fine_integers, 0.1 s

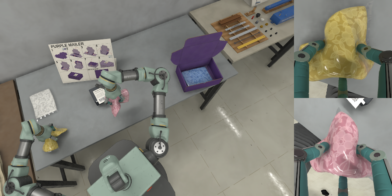R 423 -234 1015, 0 0 -100, 0 -100 0, 45, tips 0 -40 147, 22 13 148, -23 13 148. L 569 206 845, 4 -3 -100, 75 -66 5, 62, tips 0 40 147, 44 -25 152, -22 -14 148. Base. Camera -43 -73 1978, 32 -29 -90, -67 -75 0
42276,-23404,101493,31379,40,6,4493,0,-3950,14700,2231,1251,14784,-2271,1329,14798,56945,20568,84507,28225,12650,346,6194,0,4007,14742,4426,-2547,15201,-2195,-1351,14799,0,0,0

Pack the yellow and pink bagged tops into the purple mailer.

42189,-23418,101551,31384,39,24,2998,0,-3598,14636,1826,1077,14710,-1873,1134,14679,56945,20627,90072,28175,12647,286,4539,0,3609,14667,2926,-1747,15101,-1875,-1069,14694,5,2,1
